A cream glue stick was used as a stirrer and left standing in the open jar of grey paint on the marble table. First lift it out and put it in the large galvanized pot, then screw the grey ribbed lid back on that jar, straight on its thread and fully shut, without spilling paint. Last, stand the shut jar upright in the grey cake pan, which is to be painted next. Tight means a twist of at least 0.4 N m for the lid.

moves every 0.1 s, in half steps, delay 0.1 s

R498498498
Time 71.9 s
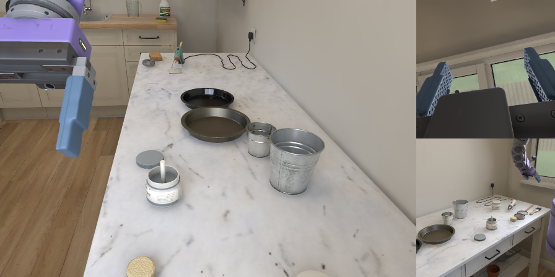C530 R452543311499566425600499497094e422456384

R498500502502502498500
R499504510505504493500
R500514522510510485500
R502524534518516478493
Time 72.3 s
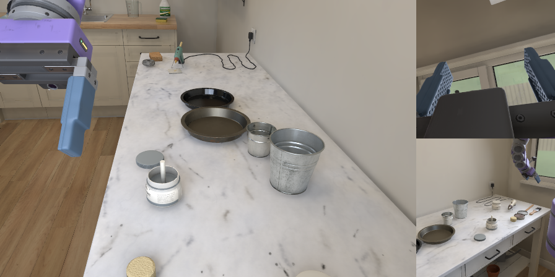C530 R452544313500568427600495495094e422456384

R506534550525522471500
R507544564532528464496
R507552578540536459500
R508560590545540457494
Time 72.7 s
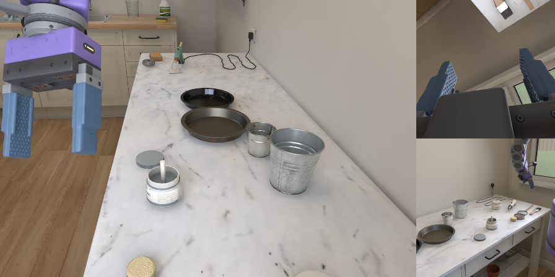C530 R454553325505581442593475474083e421454384

R511566599549544456500
R514566603552544460495
R514566605552544464500
R512566605551542468495
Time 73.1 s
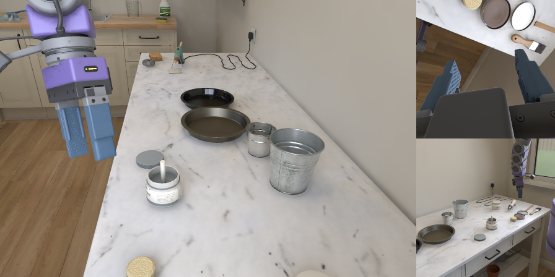C530 R457567347517594469568466435072e421454381

R512566607549540470500
R514564609547538473492
R511560599544532477500
R510554589538526480500
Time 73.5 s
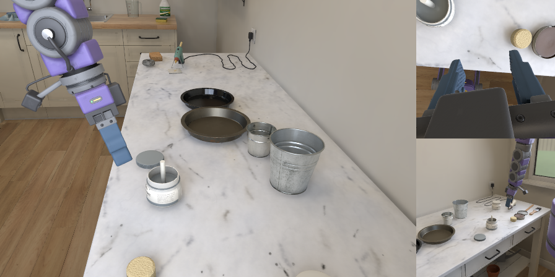C530 R460582370532595495539482410059e426462377

R508544576530520483500
R505536562523516487500
R505524544517512490500
R503514530511506493500
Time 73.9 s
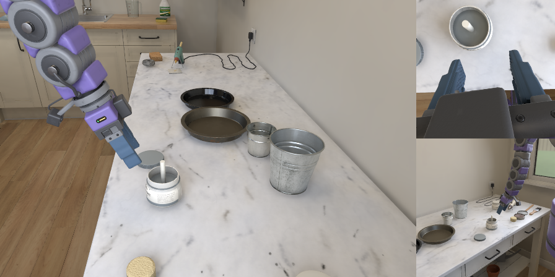C530 R462592385542591507523497403059e431474374

R500508514508502495500
hold
hold
R498496498
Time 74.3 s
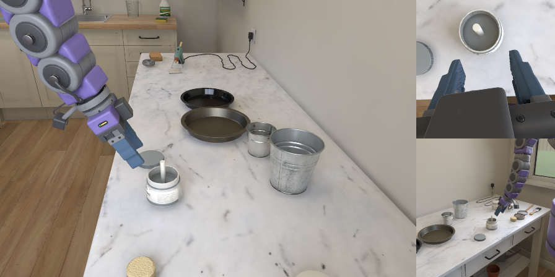C530 R462594388545589510521500402059e432478372

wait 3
R496496498
hold
R498496498
hold
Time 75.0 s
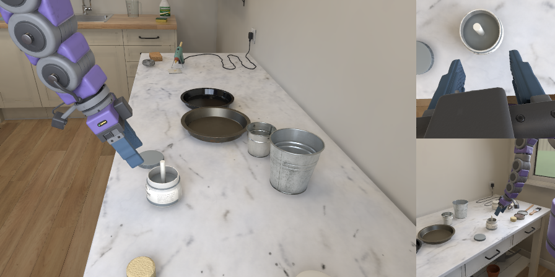C530 R462593388545589510522500402059e432478372

hold
R504504500
R510514503500500500487
R523528507
R533536510500500500484
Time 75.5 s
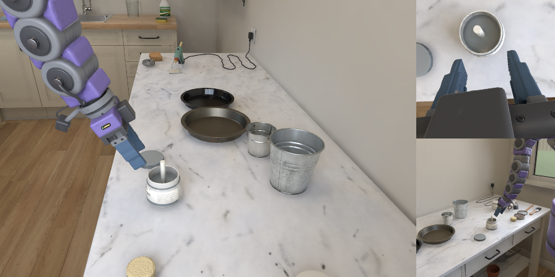C530 R464596389544589510522500402049e433479372

R538538512
R534536512
R533526510
R527516507
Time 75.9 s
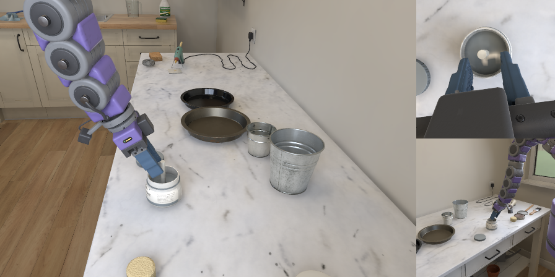C530 R472605392544589510522500402038e439488376

R518508502
R512502501
R506500499
hold
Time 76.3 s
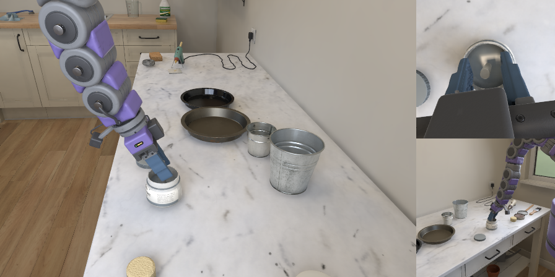C530 R476607393544589510522500402038e441491378

hold
R498496498500500500462
hold
hold
hold
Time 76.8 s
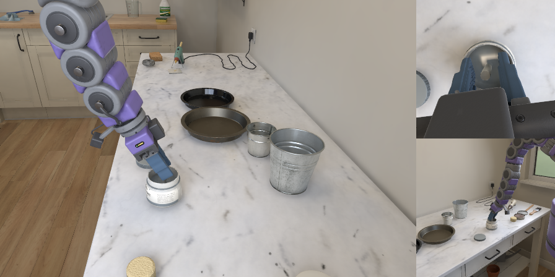C530 R477607393544589510522500402027e441491378

hold
hold
hold
hold
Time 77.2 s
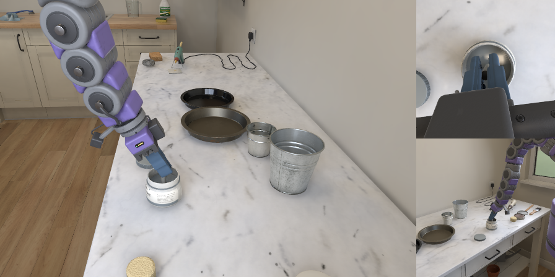C530 R477607393544589510522500402010e441491378

R498492498
R498484498
R498468496
R500450496
R504434500
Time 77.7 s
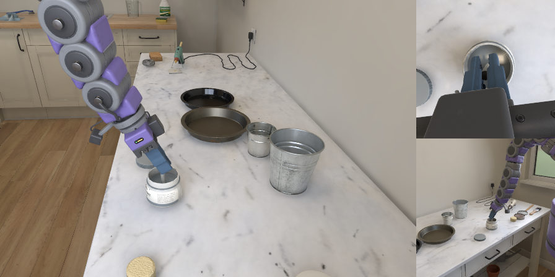C530 R476604393544589510522500402010e440488378

R512420503
R529416505500498498500
R547422507502496498500
R568430511502494496500
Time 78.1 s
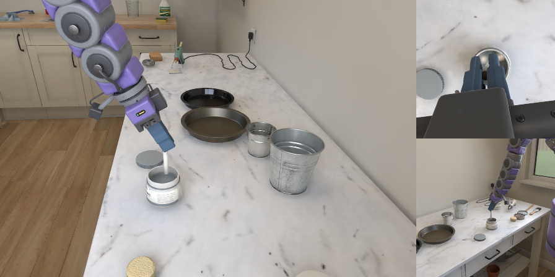C530 R480588394544589510522500402010e436474380

R580442513502492496500
R590450514502492496500
R594456514502492496500
R598464515502492496500
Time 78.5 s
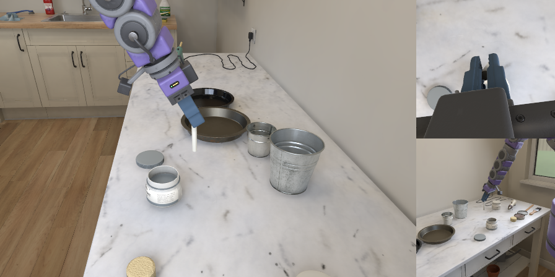C530 R497576397546588513527500404010e439467381

R599472517501492494500
R601486517501494494500
R600492515502496496500
R586498513502496496500
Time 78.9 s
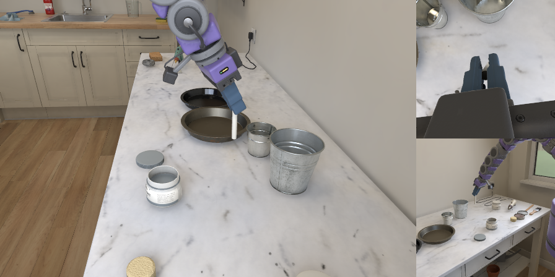C530 R519571401547587516532500405010e448472382

R572496510
R547498507502498496500
R528496503
R510498499
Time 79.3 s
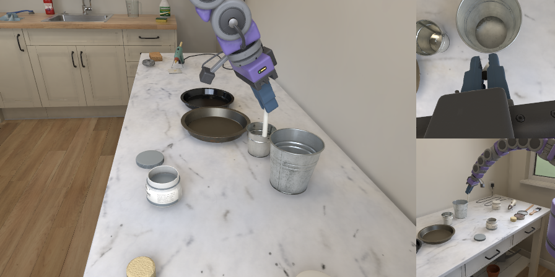C530 R535571404548586517534500406010e456481383

hold
R498498498
hold
B501500500
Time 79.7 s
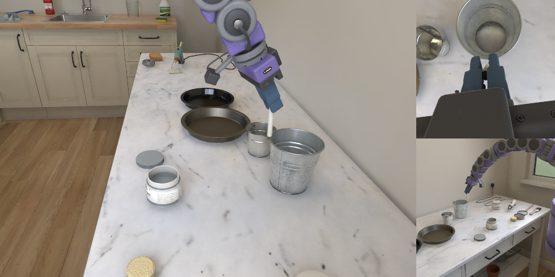C530 R537571405548586517535500406010e457482383

B510502500
B524504500
B535506500
B537507500
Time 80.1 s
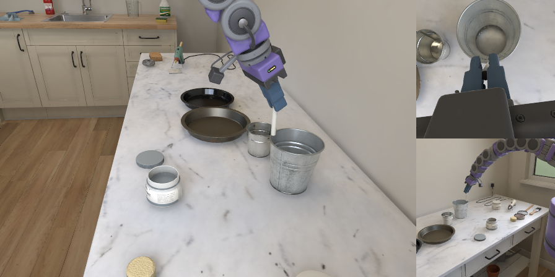C530 R541570405549585518535500406010e461482384

B528506500
B513502500
hold
hold
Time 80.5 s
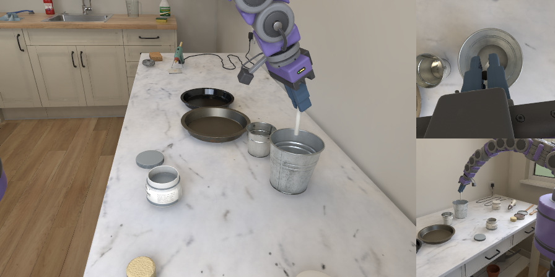C530 R554572409548586517535499406010e473482387

hold
hold
hold
hold
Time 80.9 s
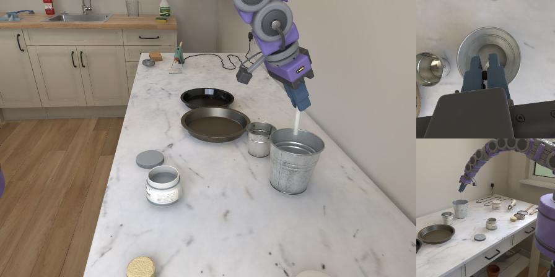C530 R553571408548586518535500406010e473482386

hold
hold
hold
R500510498
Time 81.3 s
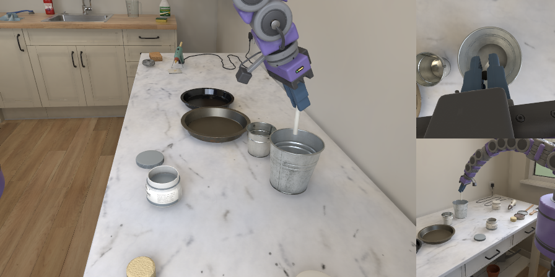C530 R553571408548586517535500406010e473482387

R502526498500500502500
R506550499498500504500
R508568499499500506500
R506584499
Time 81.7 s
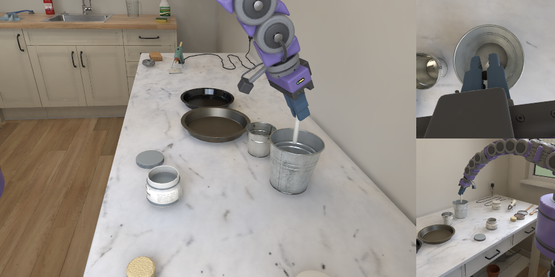C530 R554579408546587517535500406010e475488387

R506584497500500502500
R500582498
R498574498
R498558498
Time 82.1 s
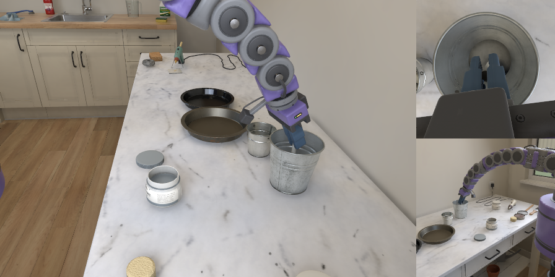C530 R555598408544588517535500406010e478505387

R500536498
R498518496
R496510496500500500515
hold
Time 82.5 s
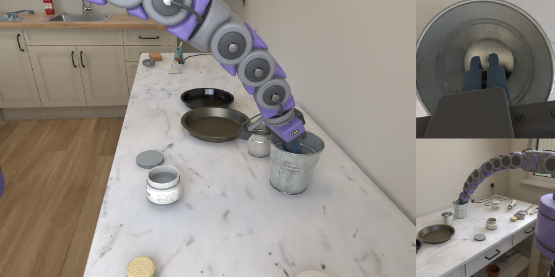C530 R555606408544588517535500406010e479514387

R498500498
R498498498
hold
hold
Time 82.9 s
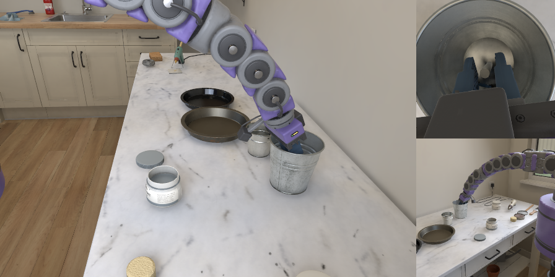C530 R555607408544588516535500406025e479515387

hold
hold
hold
hold
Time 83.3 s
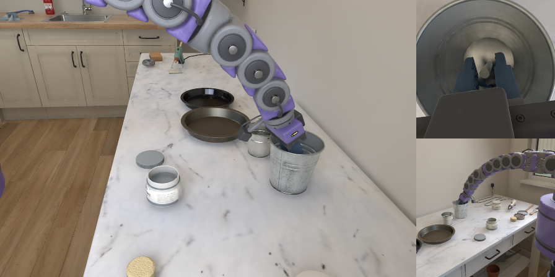C530 R555607408544588516535500406025e479515387

R496488498
R496476496
R493460495
R491444495500498500500
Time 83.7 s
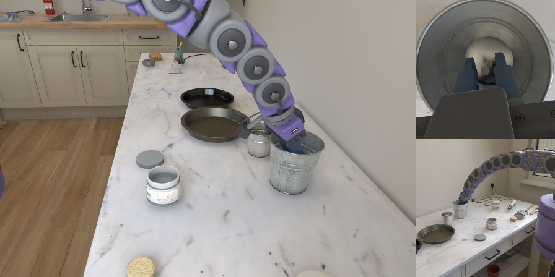C530 R554604408544588516535500406025e479512387

R482432498496492500500
R468432502492486501514
R453440507488472501500
R435454513482458504529
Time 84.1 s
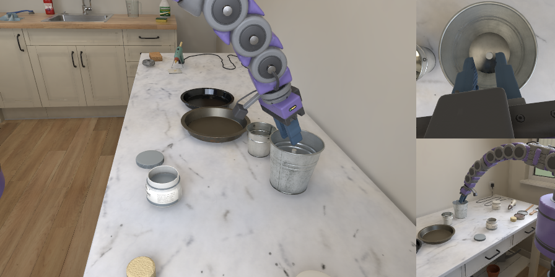C530 R549591408543589516542496409031e476498387

R419472517474446505500
R402488523468434506526
R398494525466428504500
R394502526466426506518
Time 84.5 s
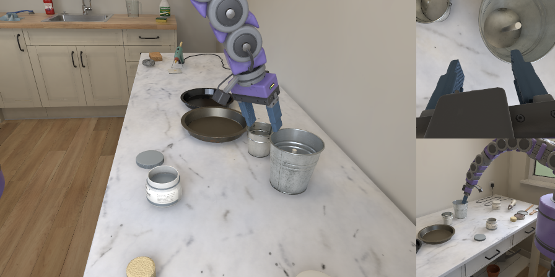C530 R531586412534593515576482437067e469485391

R392508528471424507500
R392514528473422507507
R390526526477420509500
R392530528479420508508
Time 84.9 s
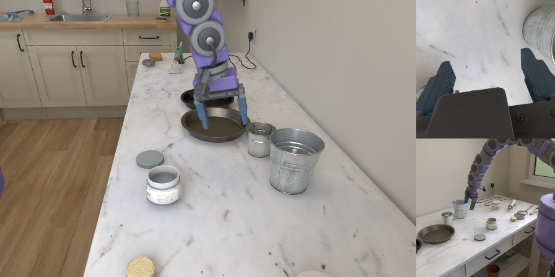C530 R508589418523597510597477493086e460478401

R392536528481420510500
R394538526483420510500
R396542524485424510500
R404542523485428510500
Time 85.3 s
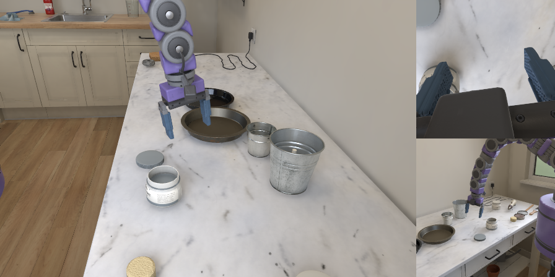C530 R486597424512599507585486552094e454479409

R412546520487436510500
R423548517491444509500
R441542513493456507500
R459532509495468507500
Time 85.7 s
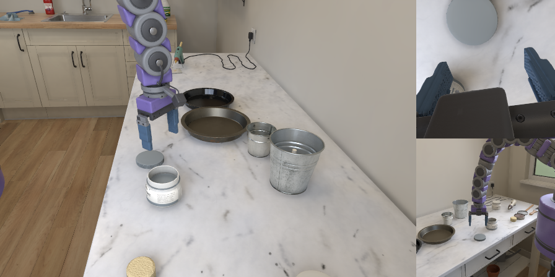C530 R467608428503600502553497585094e450486418

R472522505498478504500
R482514502500488502500
R490506499
R494500499500498500500
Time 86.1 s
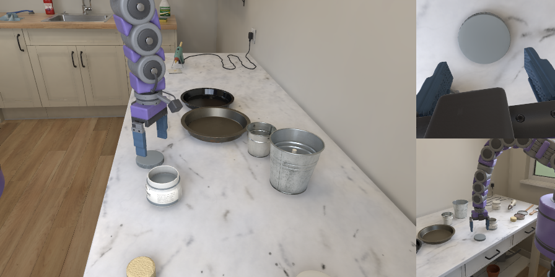C530 R462613430500600500540500592094e449490421

hold
hold
R496506498
R494516501
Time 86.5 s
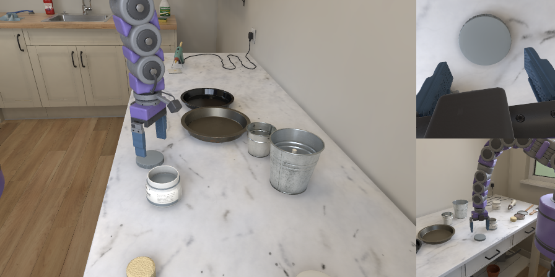C530 R462613430500600500540500592094e449491422

R492528503
R491536505500502500500
R492536503
R494532501
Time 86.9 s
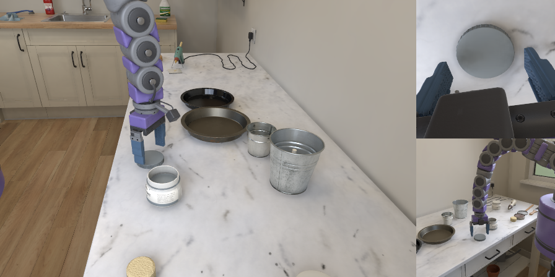C530 R461620431500600500540500591094e449497424

R496522498
R498510498
hold
R500498498500500500460
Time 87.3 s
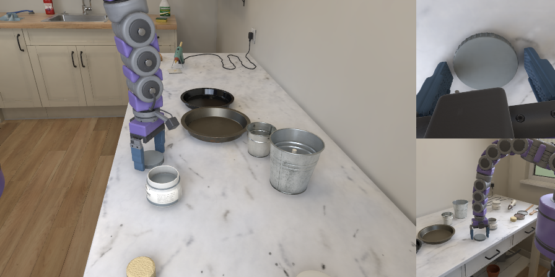C530 R460625431500600500540500591094e450502424

R500498498500500500460
R498498498500500500460
R498496498500500500460
R498496498500500500490
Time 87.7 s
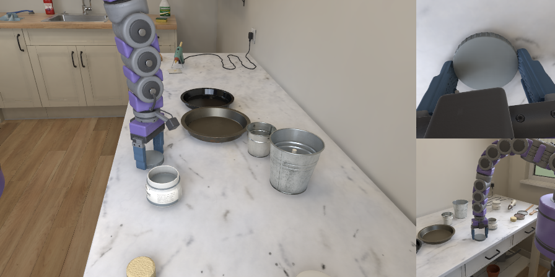C530 R460625431500600499540501591078e450502425

R500496498500500500490
R498496498500500500490
hold
R498498498
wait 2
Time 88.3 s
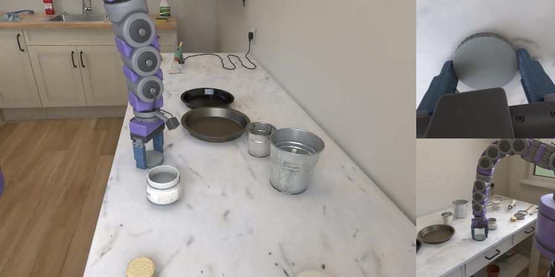C530 R460625431499600499540501591077e450502425

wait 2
R498490498
R500482496
R501466490
R504452481
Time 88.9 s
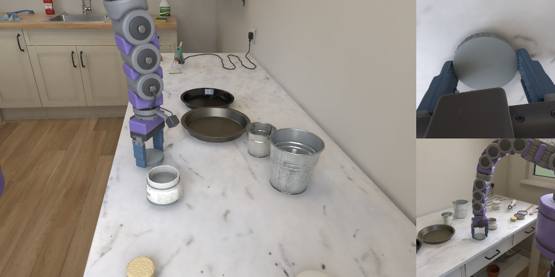C530 R460623431500600499540501591077e450501424

R509438471
R513430458500500500500
R516432444
R519444434
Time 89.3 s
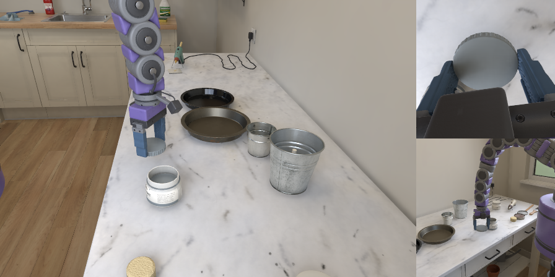C530 R463609424500600500540500591077e450489417

R523460435500500500500
R520478443
R515490458
R509496473
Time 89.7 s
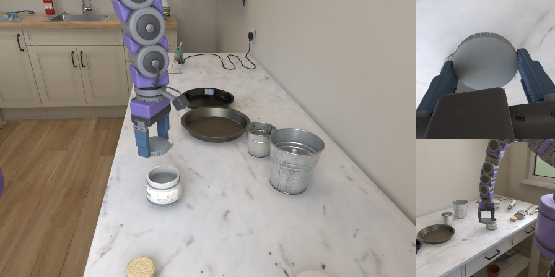C530 R467602411500600500541500591077e453481404

R504498485
hold
R498496498
hold
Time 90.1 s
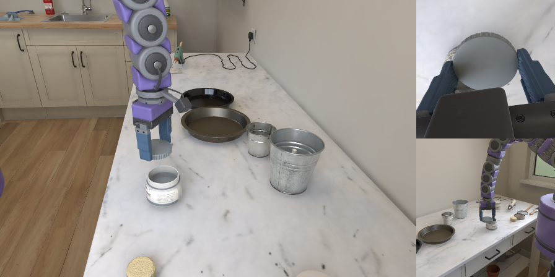C530 R469603409500600500540500591077e454481401

hold
R501498492498500498500
R504502483496500498500
R509504471494500497500
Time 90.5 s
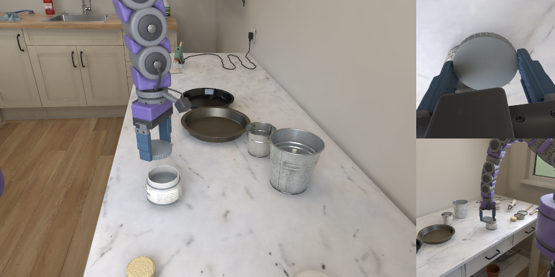C530 R469603408500600499540501591077e454481402

R514506460491500495500
R515508454489500495500
R513508456489500495500
R510504467492500497500
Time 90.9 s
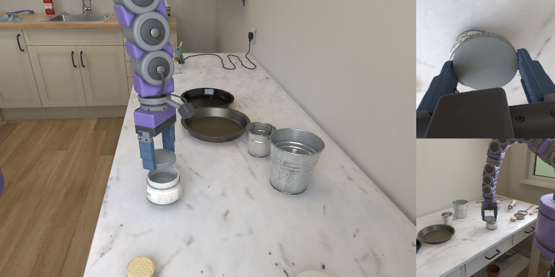C530 R472605400503600492540506591077e455483401

R506502477494500499500
R504504483
R504508483
R504506485500500498500
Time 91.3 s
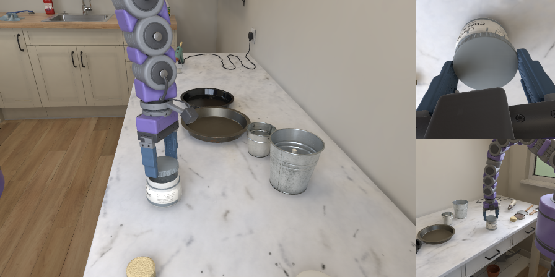C530 R474606395504599489540509591077e455485401

R503502488
R501498490
R501498490
R501498490
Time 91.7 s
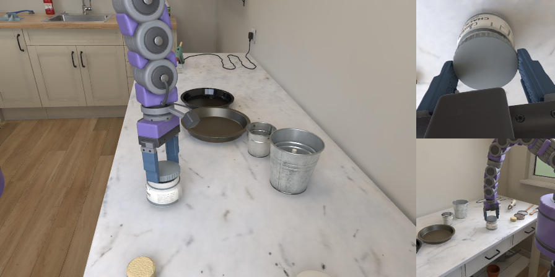C530 R475607393505599489540509591077e456486400

R501498492502500502500
R501500494508500503500
R499502494512500503500
R499502494513500505500
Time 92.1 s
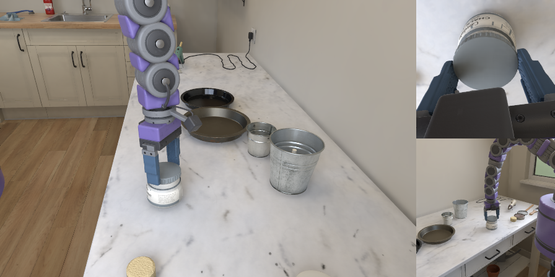C530 R475608392503600493540506591077e458486395

R500500496511500505500
R500502498508500503500
R498502498
R498502498
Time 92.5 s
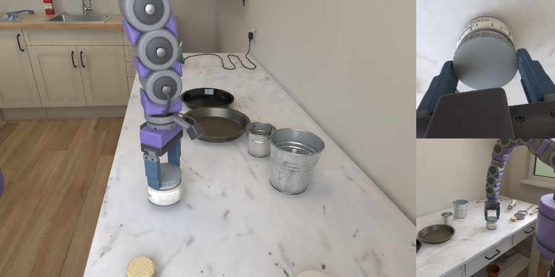C530 R476609391500600500540500591077e461487386

R498502498
hold
hold
R496498500500502500500
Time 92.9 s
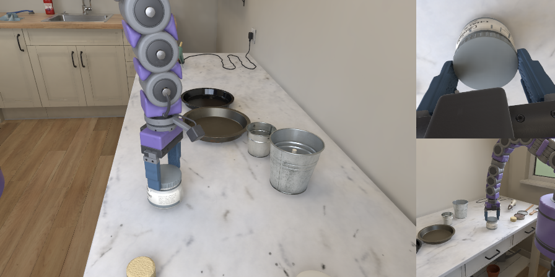C530 R476610391500600500540500592077e461488386

R496502498500508500500
R498508498502518500500
R498514498500536500500
R498516498500554500500
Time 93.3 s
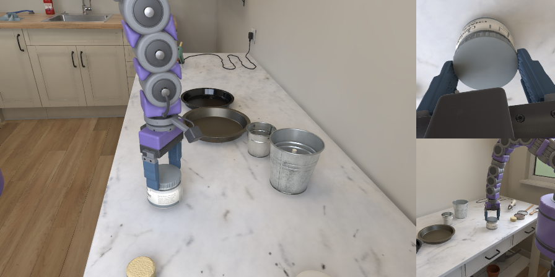C530 R475610391500600500549500587077e461488386

R498516498502570500500
R498518498502580500500
R498518498500584500500
R498518498500586500500
